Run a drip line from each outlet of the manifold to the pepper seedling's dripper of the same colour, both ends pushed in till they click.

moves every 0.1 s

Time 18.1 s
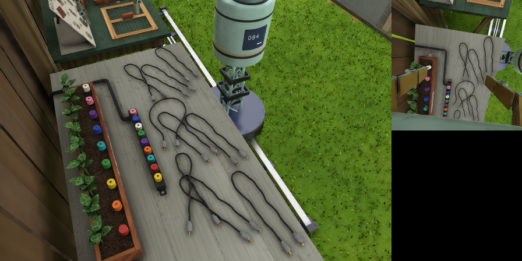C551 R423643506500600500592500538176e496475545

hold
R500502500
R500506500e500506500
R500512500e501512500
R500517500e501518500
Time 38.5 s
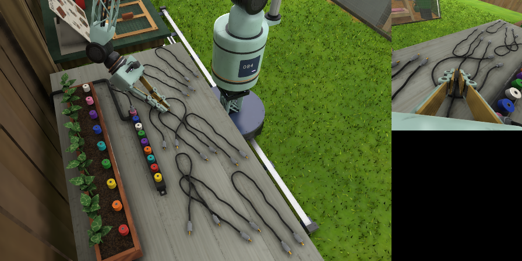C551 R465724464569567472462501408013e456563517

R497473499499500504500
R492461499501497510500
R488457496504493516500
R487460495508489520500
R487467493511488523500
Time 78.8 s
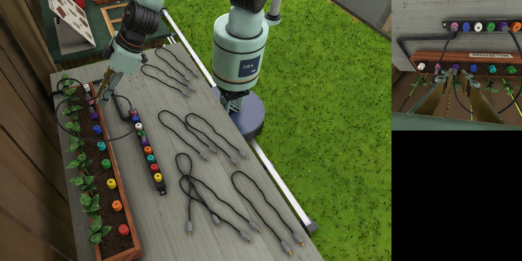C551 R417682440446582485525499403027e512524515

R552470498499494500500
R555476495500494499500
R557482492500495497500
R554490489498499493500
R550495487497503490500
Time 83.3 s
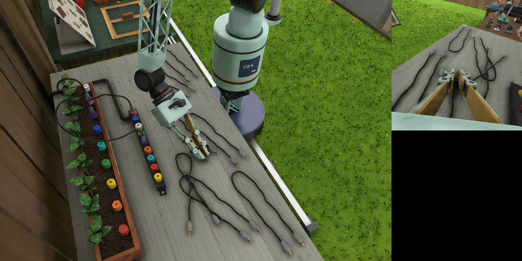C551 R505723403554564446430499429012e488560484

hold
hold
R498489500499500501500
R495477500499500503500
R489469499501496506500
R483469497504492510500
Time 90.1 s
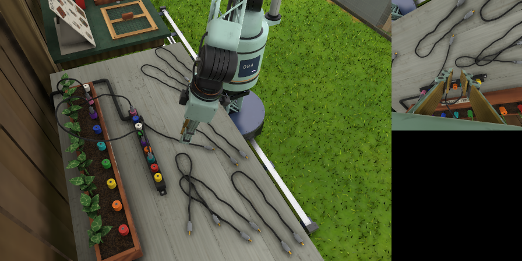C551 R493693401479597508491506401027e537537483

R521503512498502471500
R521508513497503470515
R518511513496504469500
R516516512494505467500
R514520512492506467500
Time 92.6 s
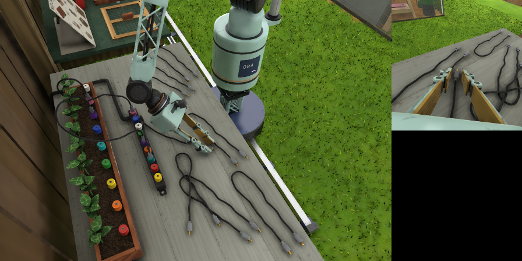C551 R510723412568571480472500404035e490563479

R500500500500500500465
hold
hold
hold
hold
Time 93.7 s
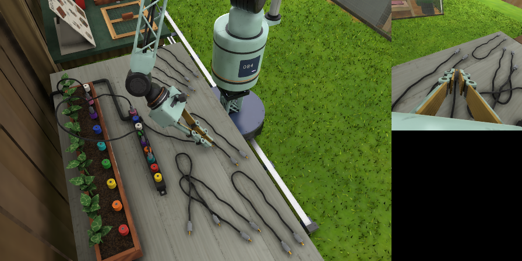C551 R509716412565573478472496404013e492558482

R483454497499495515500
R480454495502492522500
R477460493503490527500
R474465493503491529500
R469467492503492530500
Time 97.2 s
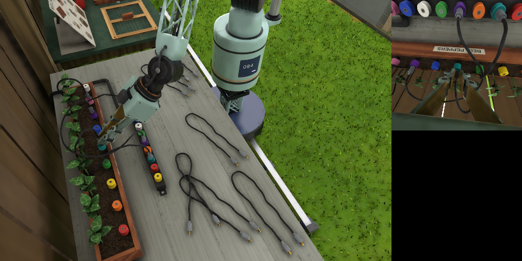C551 R421695401432570480528500404012e514544484

R500511500
R500512500
R500512500
hold
R500504500
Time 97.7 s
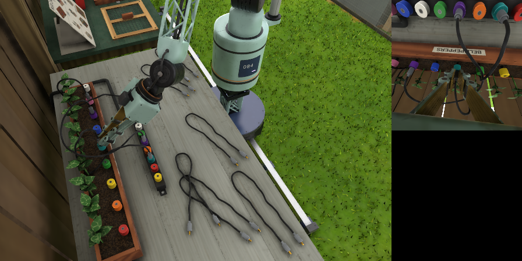C551 R421697401431570480528500404013e513546483

R500501500
R500499500
R501498500
hold
hold
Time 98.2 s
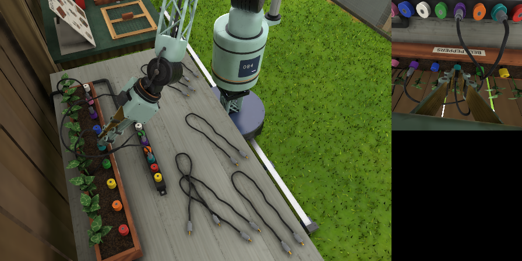C551 R420696401432571480528500404012e513545483

hold
R500500500
hold
hold
hold
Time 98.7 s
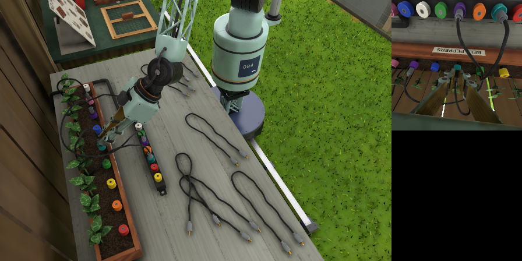C551 R421696401432571480528500404012e513545483

R500500500500500500514
hold
hold
hold
hold
hold
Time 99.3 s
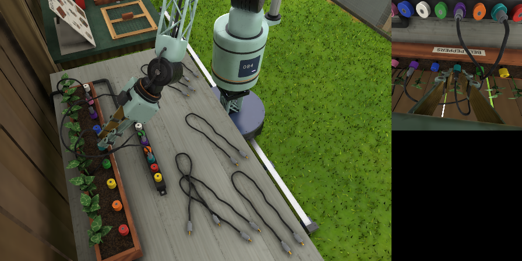C551 R420696401432571480528500404027e513545483

R504497501
R514488504501499500500
R526479507501498500500
R536473510500497500500
R544473511500495499500
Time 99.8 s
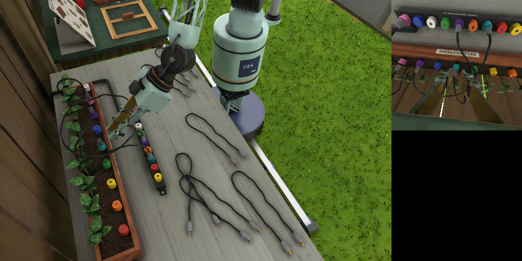C551 R433687404433570477532500405027e521537489

R551473511501494499500
R555476511502495499500
R557481509502495498500
R557485507501496495500
R553489505500500490500
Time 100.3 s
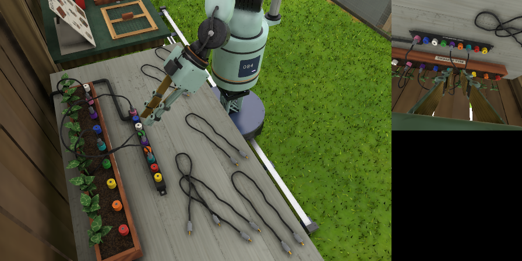C551 R464675408438573471541499409027e538523502

R548493503499504486500
R540496501498507484500
R534499499498508483500
R531500498498508482500
R531501499497508482500
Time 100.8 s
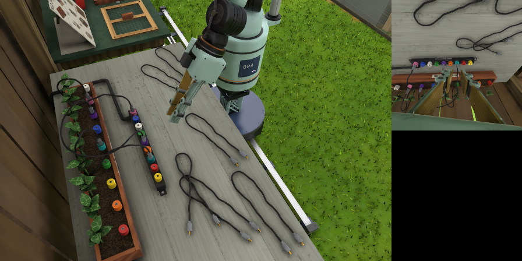C551 R484673408456586474526484405027e545518510

R530503498497508482500
R529504498497508482500
R528506498497508482500
R527506498497508482500
R526507496497508482500
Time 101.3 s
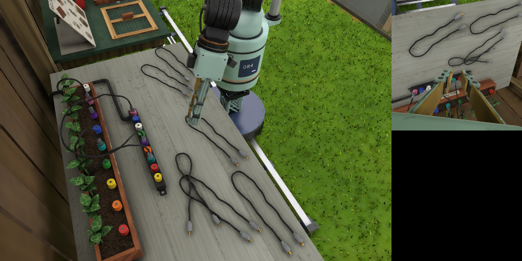C551 R500676407479594474503474404027e544517513

R526508496497508481515
R525509496497509481500
R523510496498509481500
R523511496498509480500
R521513496497509479500
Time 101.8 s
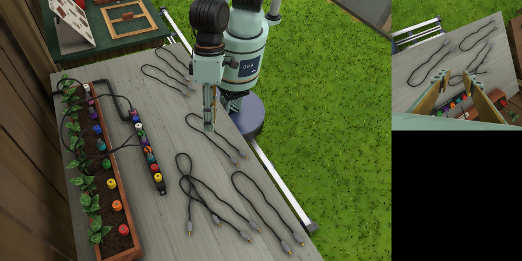C551 R513681405505595471477472407042e540519510

R519514497497510479500
R518514496496511479500
R518515496496511478500
R516516496496511478500
R514517497495512478500
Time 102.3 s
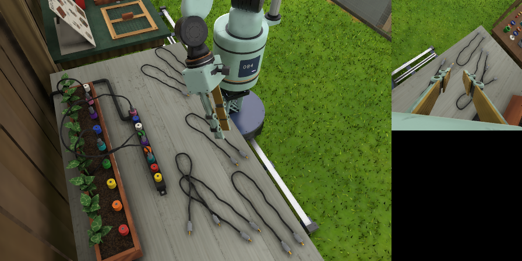C551 R523690404532586461449481416042e529524504

R513518498495513478500
R511519497494514479500
R511520497494515481500
R511522498494515483500
R510525497496512486500
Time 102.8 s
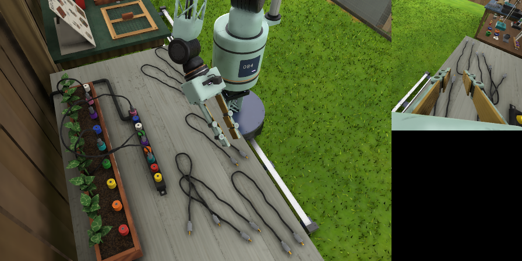C551 R530701403545568442425495435042e517535495

R508528496498508491500
R506526496500504495500
R504517498501501497500
R501510499
hold
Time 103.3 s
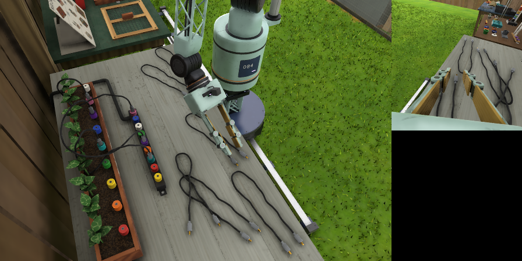C551 R533711401547564440421501439042e511544485

hold
hold
R501512495500500501493
R503523491500499501500
R504526491
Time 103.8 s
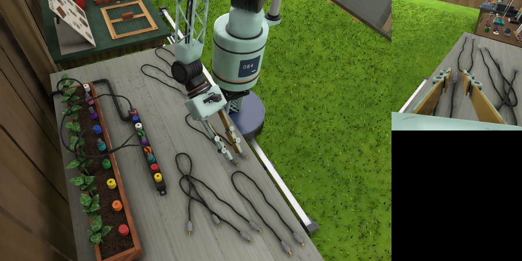C551 R533717398548565440422500438035e510548481

R503521495500499500500
R502515497
R501511499
R501505500
hold
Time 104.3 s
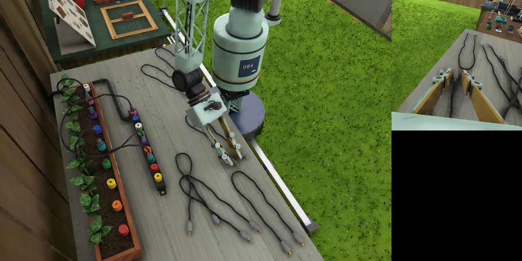C551 R534724397548565441422500437035e508555475

hold
R500500500500500500465
hold
hold
hold
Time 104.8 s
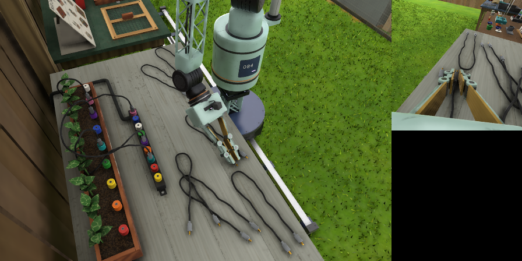C551 R534724397548565441422500437013e508555475

hold
hold
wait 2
R495490501
R490480502501500501500
R486478503507500506500
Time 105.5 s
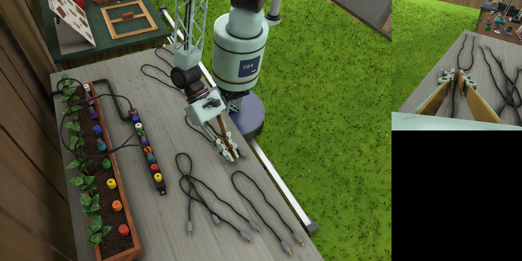C551 R532719398548565441422500437013e509552479

R484482503512500510500
R483484505514499512500
R482487505514499512500
R483490504513500512500
R484492505511500511500
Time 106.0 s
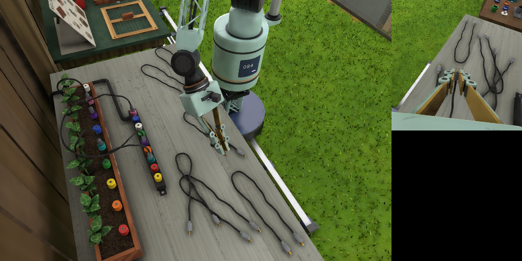C551 R523711400535584459423501436013e520538489

R486493506510499510500
R486493506510499509500
R486494507511499510500
R485495509511499510500
R484495510511499511500
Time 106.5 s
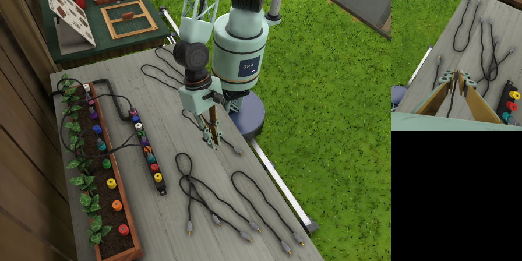C551 R515707405521595476424500435013e526534491

R481495512512498511500
R480495514513497512500
R477495517514496514500
R473494521515495516500
R469495525516494518500
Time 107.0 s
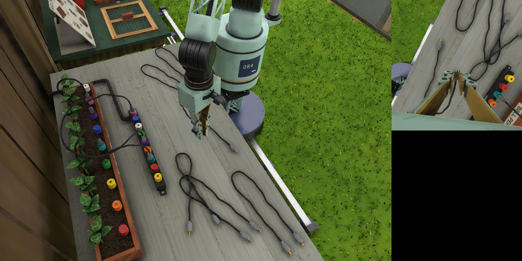C551 R504704414502600499429500430013e531533490

R466496529517493519500
R464495532517492520500
R461495532516489520500
R459496532514487520500
R456497532512486519500
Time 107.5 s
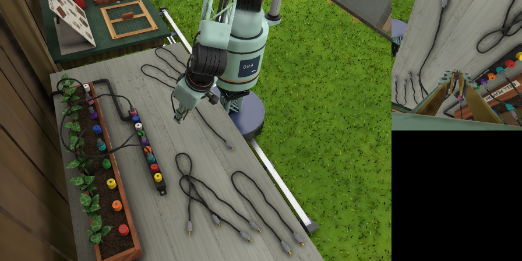C551 R484701431469592522442500418013e535535487

R453497530510484518500
R450497525508481516500
R449498520506480513500
R451499512503480510500
R455501505502480508500
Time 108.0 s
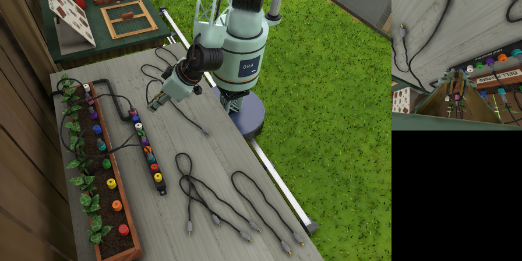C551 R457700444441579516473500404013e530534489

R465504500501483505500
R475506497500487503500
R485506497500492502500
R492506498500497501500
hold
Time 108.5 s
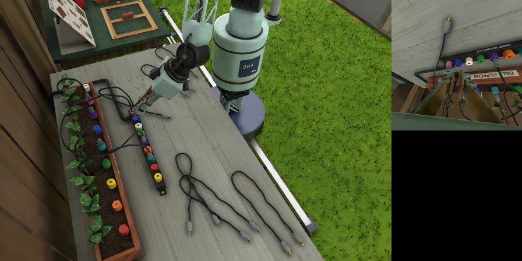C551 R444703443436576505493500400013e523535491

hold
R500500500
hold
hold
hold
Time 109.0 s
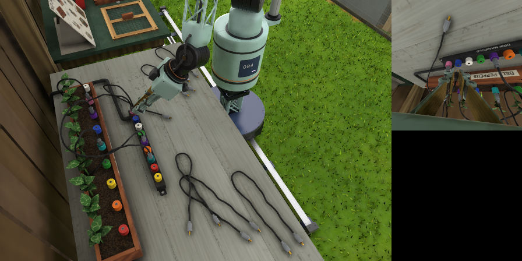C551 R444703443435576505493500400013e523535491

hold
hold
hold
hold
hold
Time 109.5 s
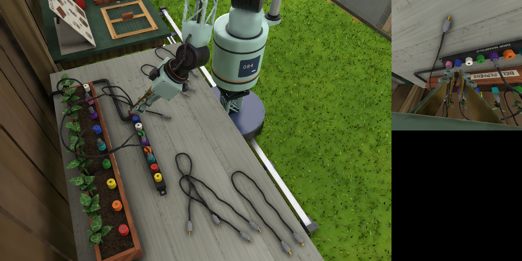C551 R444703443436576505493500400013e523535491

R500507500
R500514500
R500514499
R501509499
R501507500
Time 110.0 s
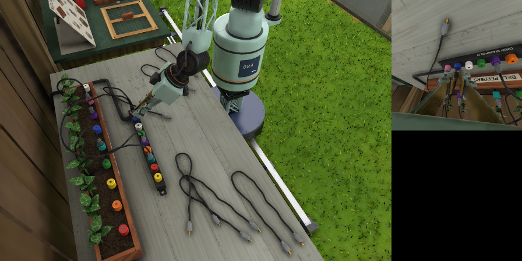C551 R444708443435576505493500400013e521539487

R500508500
R500508500500500499500
R500509501500500499500
R500510501
R500511501
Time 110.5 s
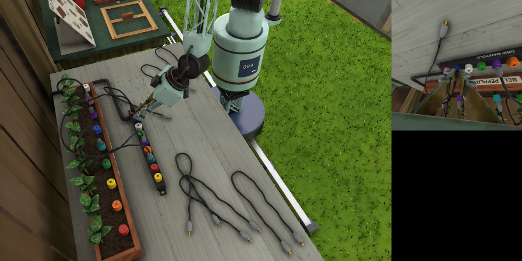C551 R444712442435576504493499400013e520541485

R500509501
R500508501
R500505501
R500502501
R500500501
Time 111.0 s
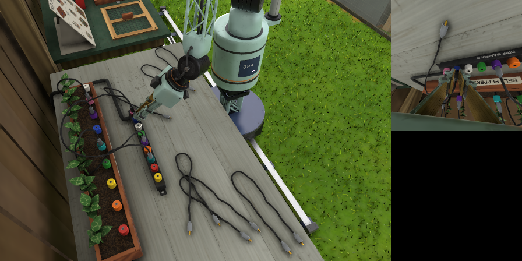C551 R444712442435576505493500400012e520541485

R500499502
hold
R500498501
hold
hold
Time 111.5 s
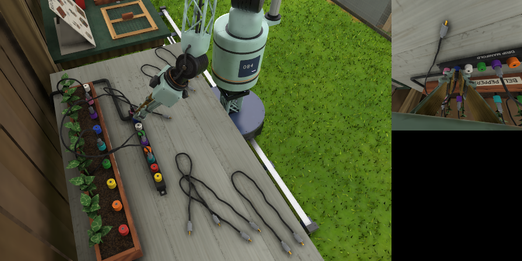C551 R444712442436577505493500400012e520540485

R500500500
R500500500500500500500
hold
hold
hold
